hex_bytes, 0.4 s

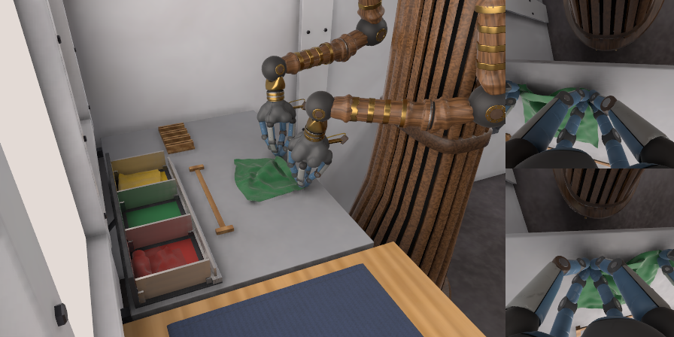R 74 765 1303, 5 98 -21, -41 -17 -90, 3, tips 0 -13 179, 12 2 180, 0 10 179, -8 -1 179. L 145 766 1119, -10 98 19, 90 17 -40, 2, tips 0 9 182, 11 -2 181, 2 -13 181, -11 0 181. Base. Camera 794, -1 54 84, 100 2 0

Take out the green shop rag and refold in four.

7FA7EB83A821820809FFF8008008008008008008008008008008008007FD8088307E28177F4FFF800800800800800800800800800800800800800800800
